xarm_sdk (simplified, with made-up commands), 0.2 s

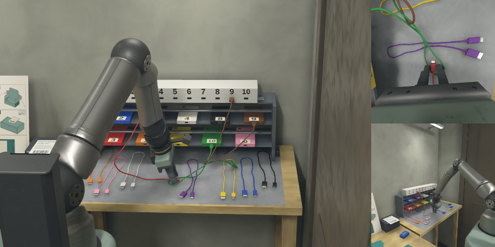R 613 -187 19, 24 -23 -94, -97 -5 -24, 20. Camera -1126 -412 978, 91 9 -40, 9 -100 -3
arm.set_servo_cartesian([613.3, -187.1, 18.6, -166.0, -13.7, -90.4])
arm.set_gripper_position(153)

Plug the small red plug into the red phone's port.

arm.set_servo_cartesian([613.3, -187.2, 18.8, -166.0, -13.8, -90.4])
